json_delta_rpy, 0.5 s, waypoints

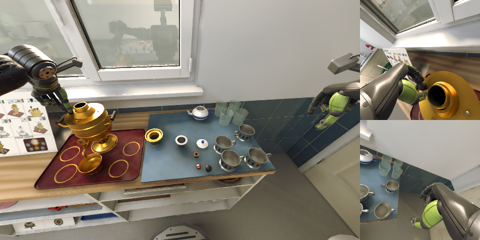R 341 -441 303, -1 -1 -100, 88 -48 0, 38, tips 15 10 124, 15 84 125, 6 43 74, -10 40 66, -22 39 60. L 551 408 244, 0 0 -100, -61 -79 0, 25, tips 15 -26 124, 24 -67 125, 6 -67 125, -10 -40 66, -22 -39 60. Base. Head -6 42. Camera 104 -8 545, 74 -7 -67, -10 -100 0

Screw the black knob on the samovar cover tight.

{"right": {"position": {"x": 0.2, "y": -0.2, "z": -0.1}, "rotation": {"roll": 0.1, "pitch": 0.0, "yaw": 0.0}, "grip": 0.40, "thumb": {"thumb_x": 0.0, "thumb_y": 0.1, "thumb_z": 0.0}, "index": {"index_x": 0.3, "index_y": -0.3, "index_z": 0.0}, "middle": {"middle_x": 0.0, "middle_y": 0.0, "middle_z": 0.1}, "ring": {"ring_x": 0.0, "ring_y": 0.1, "ring_z": -0.5}, "little": {"little_x": 0.2, "little_y": 0.0, "little_z": 0.1}}, "left": {"position": {"x": -1.1, "y": -0.9, "z": -1.3}, "rotation": {"roll": 0.2, "pitch": 0.7, "yaw": -9.4}, "grip": 0.03, "thumb": {"thumb_x": 2.2, "thumb_y": -18.9, "thumb_z": -5.9}, "index": {"index_x": -0.8, "index_y": 10.0, "index_z": -2.7}, "middle": {"middle_x": -0.7, "middle_y": 10.6, "middle_z": -3.7}, "ring": {"ring_x": 0.0, "ring_y": 0.0, "ring_z": -2.9}, "little": {"little_x": 1.0, "little_y": 0.0, "little_z": -1.9}}, "base": {"forward": 0.0, "left": 0.1, "turn_left": 0.0}}
